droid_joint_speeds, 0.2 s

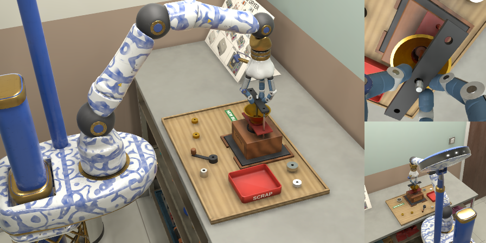R joints 1 30 2 79 0 71 -1, 578 0 206, 0 1 -100, 100 1 0, 20, tips 0 -25 146, 5 10 146, -15 10 144. Torso joints 575. Base. Camera -11 -1308 1115, 20 80 -57, 96 -28 -6

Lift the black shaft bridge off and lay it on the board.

[0.00, -0.07, 0.00, -0.15, 0.00, 0.22, 0.00, 0.97, 0.000, 0.000, 0.000, 0.000, 0.000, 0.000, 0.000, 0.000, 0.000, 0.000, 0.000, 0.000, 0.00]
